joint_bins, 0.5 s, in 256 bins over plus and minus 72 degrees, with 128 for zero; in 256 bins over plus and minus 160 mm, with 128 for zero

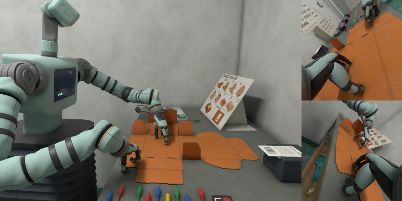R joints 14 48 -10 116 95 -76 -10, 425 -219 1, 9 15 -98, 50 85 17, 22, tips 13 15 90, 14 63 91, 5 37 63. L joints 59 30 -50 92 75 -74 28, 518 -2 13, 0 1 -100, -57 82 0, 44, tips 11 -2 103, 12 -81 104, 5 -36 62. Torso joints 237. Base. Camera 541 -848 368, -8 98 -20, 100 8 0

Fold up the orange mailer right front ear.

132 127 124 132 124 127 137 71 129 128 128 128 128 128 128 128 128 128 128 128 128 128 128 128 90 129 130 129 128 128 128 128 128 128 128 128 128 128
